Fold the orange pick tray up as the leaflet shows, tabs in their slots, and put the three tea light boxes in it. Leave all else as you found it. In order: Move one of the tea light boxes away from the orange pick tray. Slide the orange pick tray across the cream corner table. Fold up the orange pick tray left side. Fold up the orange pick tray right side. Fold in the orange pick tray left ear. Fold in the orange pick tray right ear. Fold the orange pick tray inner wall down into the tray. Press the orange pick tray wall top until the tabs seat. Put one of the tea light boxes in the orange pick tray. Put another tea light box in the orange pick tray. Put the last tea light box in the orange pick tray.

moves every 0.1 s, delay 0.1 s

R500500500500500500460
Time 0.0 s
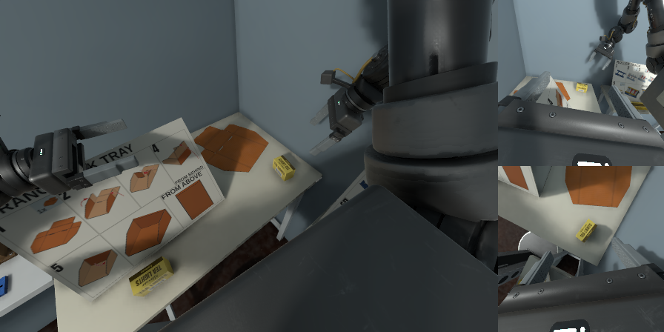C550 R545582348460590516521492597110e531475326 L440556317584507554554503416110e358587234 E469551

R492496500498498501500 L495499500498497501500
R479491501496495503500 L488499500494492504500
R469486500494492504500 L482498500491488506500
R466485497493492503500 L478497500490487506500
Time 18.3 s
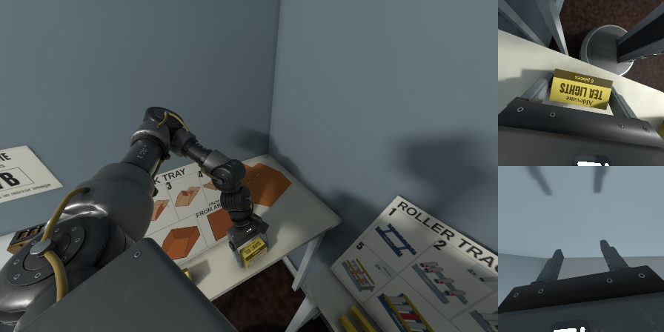C537 R654458201573431505472476593070e609532267 L503646322525591466419501441098e436552368 E538538

R471473556481494493500e489503509 L507460508500493500500
R467476556481495493500e497509504 L510458514499488500500
R469482556481496495500e503513501 L516468519499484500500
R474487556481496495500e499509503 L521482521499481500496
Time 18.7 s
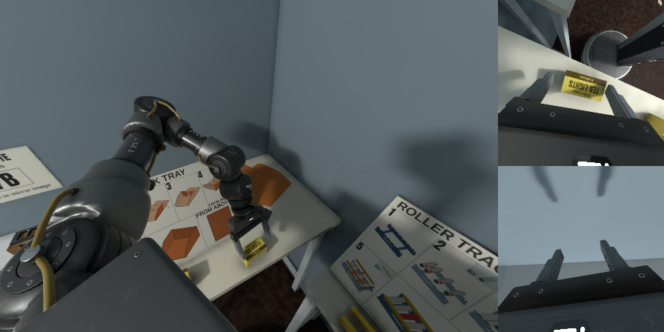C537 R644449223566430528464503593070e609536269 L507631326529590469426501432098e433543366 E538538

R475492556481497496500e495506505 L523492521500479500500
R470494557481498495500e492505507 L522495521500479499494
R468498557481499495500 L519496521500480499500
R469501556481499495500 L518496521500480499500
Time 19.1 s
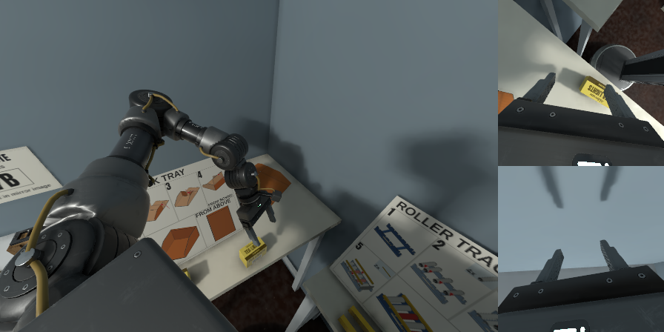C537 R632446245561436547462529588070e608540270 L515628334537590478448500415092e434541367 E538538

R471506554482500495500 L518497521500479499500
R472511554482501495500 L517498521500479499496
R473515553481502494500 L514498521500479499500
R472518552481502493500 L512498522500479499500e508496500
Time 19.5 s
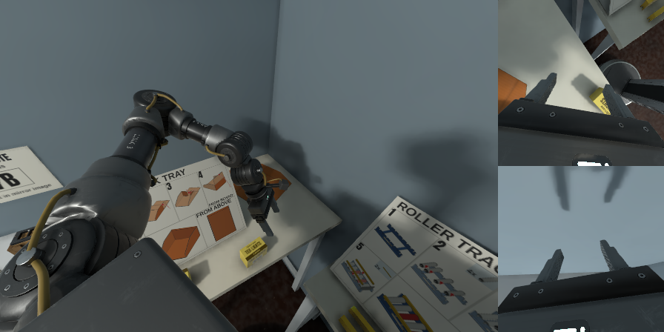C537 R621449267558446561466552578070e608544271 L522627343543590489474500403088e437542367 E538538

R470521551482502493500 L509499522500479499500
R471523550483503493500 L507500523501480500496
R473526548483503491500 L506500522501480500500
R473528547483503490500 L506500522501480499500
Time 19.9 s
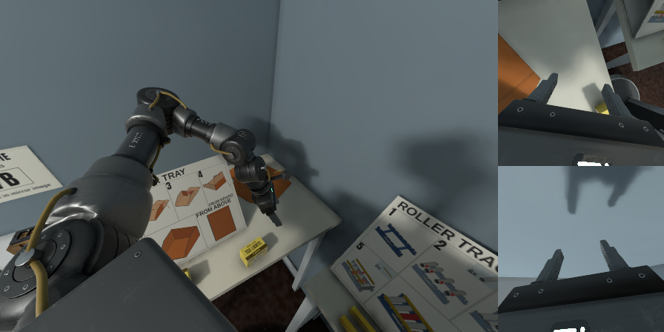C537 R610457288556457571475573564070e607549272 L525626351545590502503501400084e441540367 E538538

R471528546483503489500 L506500523500479499500
R469527545484503489500 L505500523500479499496
R468527544485502488500 L504500522500479499500
R467527544485501487500 L505500522501479499497
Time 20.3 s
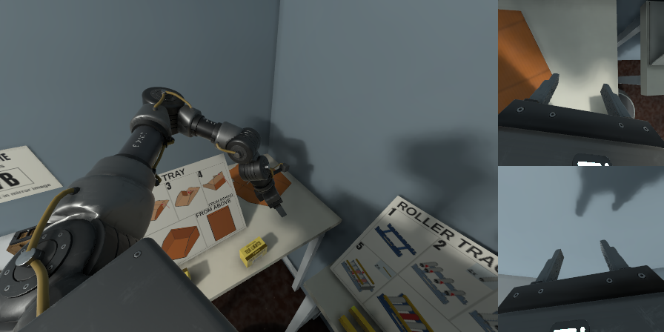C537 R598468306553465577490588546070e606553273 L528626360543589514531500405080e444540367 E538538

R465525544486500486500 L505500523501480500500e517494500
R463523543487499486500 L504500523501480499500
R462523542487499485500 L502500523501479499500
R460523541488498485500 L500501522501479499496
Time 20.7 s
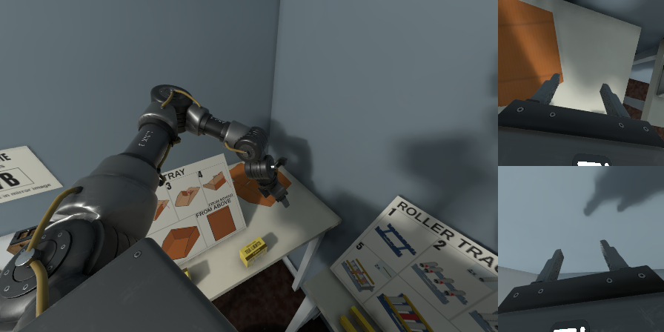C537 R584478323548471583508595529070e604553274 L529627370538588527557500418077e449539368 E538538

R459523539489498484500 L499501522501479500500
R459525537489498483500 L497501522501479500500
R459527535490498483500 L496501522501480500500
R459530533491498482500 L494502522501480500497
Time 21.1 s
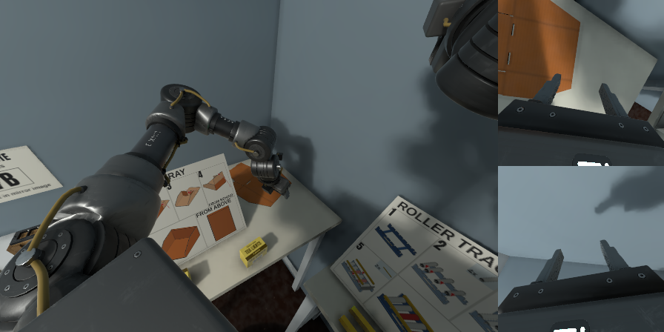C537 R568488339541474588529595514070e602548275 L529627379530588538578500438073e455539367 E538538

R460532529492498481500 L493502523501479500500
R463535524493497481500 L492502522501479500500e516497498
R469539519494496481500 L492502522501479500500
R476542514494495481500 L492502521502480500497
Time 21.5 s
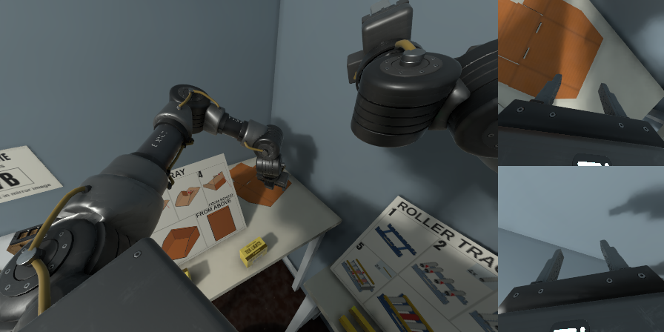C537 R553502350532474591552585506070e601537274 L526628388518587545593500462070e462538367 E538538

R485546509494495481500 L492502521502480500500
R493549506492495481500 L492502521501479500500
R503551502489496482500 L492502522501479500500
R509552499487496484500e507479487 L493502521501480500496
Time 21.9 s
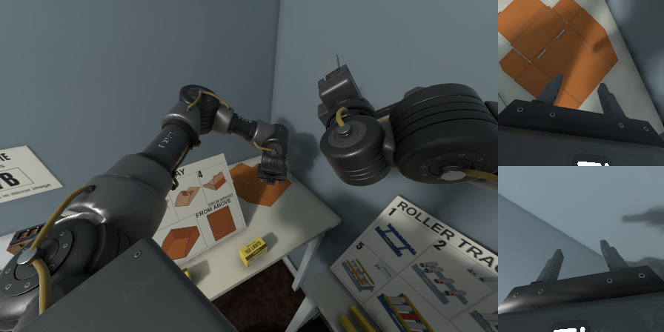C537 R547520354519475595573568503070e603523268 L523629397504587550600500490067e468540366 E538538

R513551496486496486500 L492502521501480500500
R512547494485496486500 L491502520502479500500
R509545492484496487500 L488503519502479500500
R508544491483496487500 L487503519502479500500
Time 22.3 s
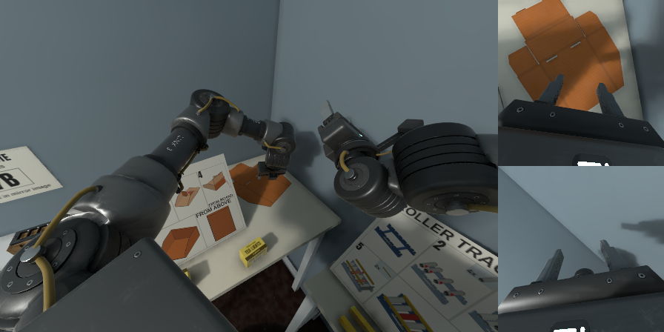C537 R551540352510491599585552496070e606517264 L519630405490586550598500519063e474543365 E538538

R508542491483496488500 L485505519501480500500e517505496
R508540490483496489500 L484505518501480501497e519501494
R509538488483496489500 L483504517501480501497
R510536486483496489500 L482504516501479501500
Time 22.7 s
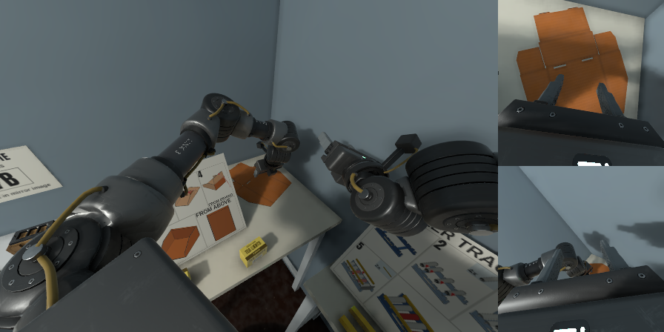C537 R554557348505512599593536491070e610519261 L513632412476585547589500546060e481545363 E538538

R511535485483496489500 L481506516501479501500
R511533485482496490500 L482506516501480500500
R512532483482497490500 L482506515501481501500
R512529481482497490500e498487494 L485505513501483501500
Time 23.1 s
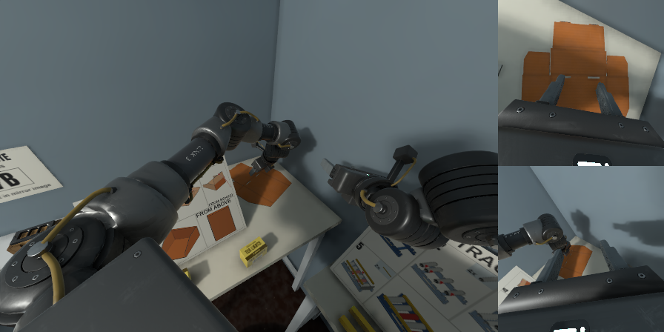C537 R559571342503535594597520489070e612517259 L506634419463585538572500569060e488552361 E538538

R512526479482498491500e495484495 L490503508501489501500
R513522479482499491500 L496500503501496500500
R508514485488500494500
hold
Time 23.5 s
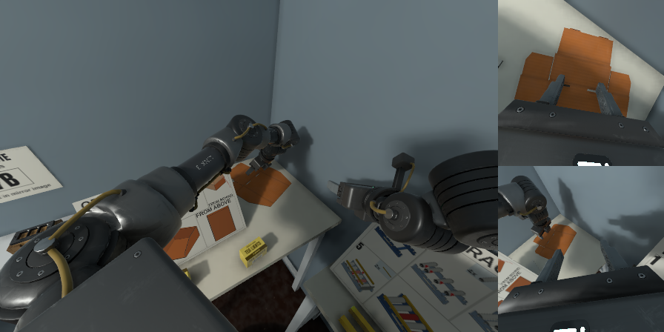C537 R564581334507555583599504489070e610512257 L502635422458584534563500578060e492556359 E538538

hold
hold
hold
L500515500500500500497
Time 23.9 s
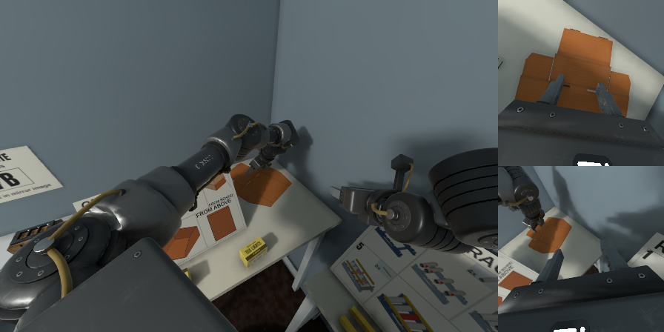C537 R564582333507557582599503489070e610512257 L502635422458584534563500578060e492556359 E538538

L500529500500500500496
L500536500
L501528501
L500517500
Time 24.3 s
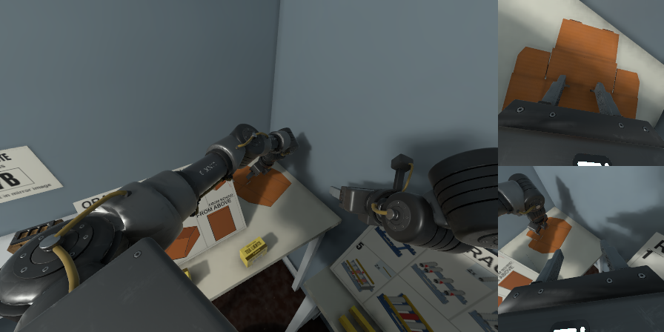C537 R564582333507557582599503489070e610512257 L502646422458584534563500578056e496566356 E538538

hold
L499504499500500500491
hold
hold
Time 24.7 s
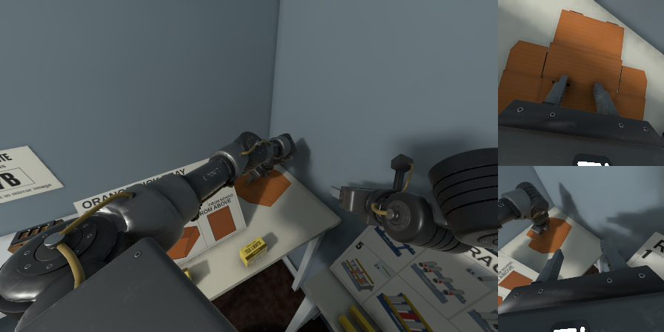C537 R564582333507557582599503489070e610512258 L503648422458584535563500578047e496567356 E538538

hold
L503503497500503500500
L510503491501509501500
R501500499 L518503483501515501500
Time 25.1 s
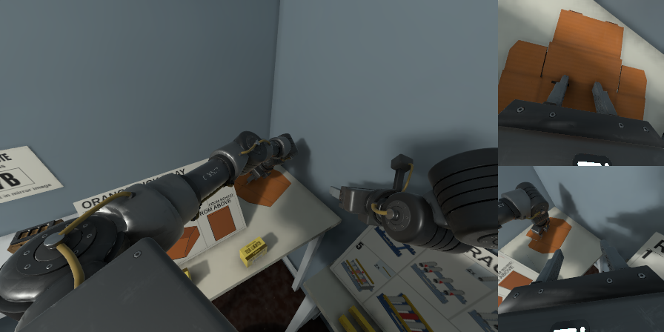C537 R564582333507557582599503489070e610512257 L503648421458583536565500576047e494564358 E538538

R504498495 L523503478501518501500
R507497492 L526503474502520502500
R509497490 L527503474502519503500
R511496489 L528503473502520503500e503489499
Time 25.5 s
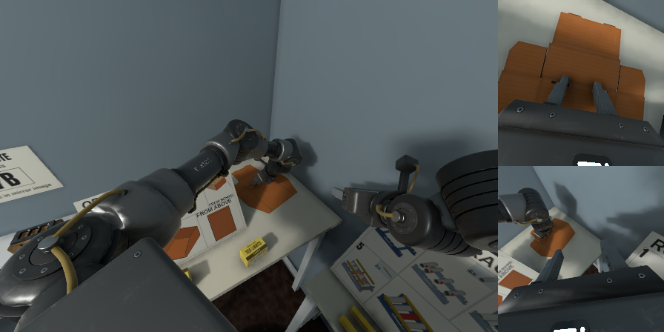C537 R566581331507557582599503489070e613511255 L512647413466580549581499558047e490559360 E538538

R511496488 L527503473503519502500
R511495488 L528503472503520502500
R510496487 L528503471503520502500
R509496489 L528503470502520502500
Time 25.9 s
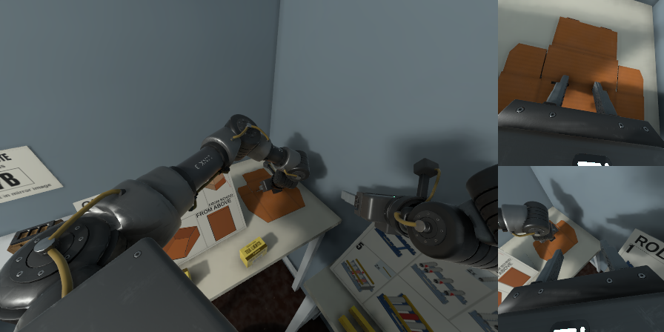C537 R570579326507557582599503489070e617510249 L522647403478576561594499535047e493556359 E538538

R508497491 L529504470500520501500
R506498494 L529504468500520500500
R503499497 L528504468499519500500e510495496
L527504468499519500500e510494494
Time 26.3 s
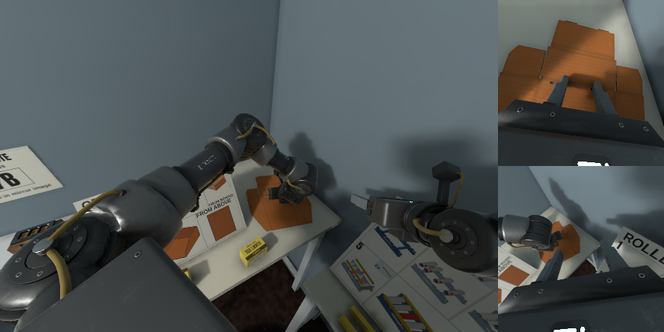C537 R573578322507557582599503489070e619509246 L533647392494573568600499510046e496554357 E538538

L527504469498518501500
L520503475498514501504
L511503486
L502494494498503501508
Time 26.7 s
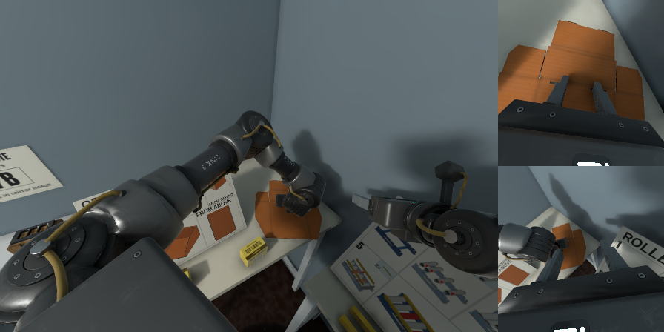C537 R573577322507557582599503489070e619509246 L542647381508573568599499490050e500552355 E538538

L495477497
R498506508499500500500 L483467493499501499506
R495516520497500501500 L468472484500500497500e484469506
R492526531495499502500 L455483478500500497504e486471504
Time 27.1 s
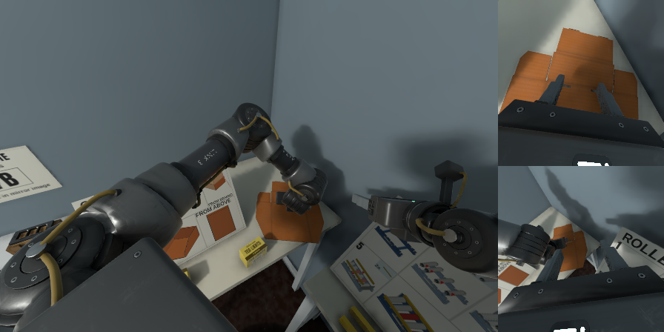C537 R572579324507558581599503489070e618512248 L538638378509574566599499488062e495543357 E538538

R491532539494499502500e492527528 L450489477499500497500e492472499
R491534542494500502500 L449491477499500497504e495476498
R490534542494500502500 L452491478500499497500e504479494
R490533540494500502500 L463493482500499498500e512483490
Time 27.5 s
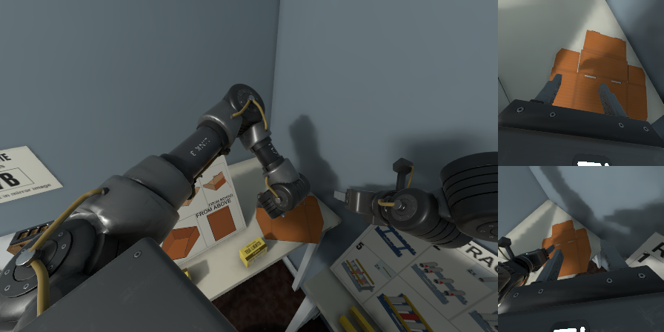C537 R569592340505564576599505489070e614523260 L518634369513574566599494487070e493534356 E538538

R491533539494500502500 L482496491e509489493
R493537537495500502500 L495499497e504495497
R496543532495499502500 L500500501500500500500e500499500
R499547523
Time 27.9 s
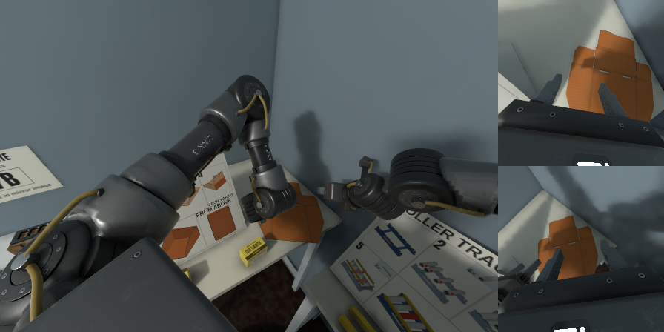C537 R566606355503571571599507488070e607535270 L511632366514574566599492488070e495531354 E538538

R503551511498500501500
R505551502
R508548497
R506536497 L500500499
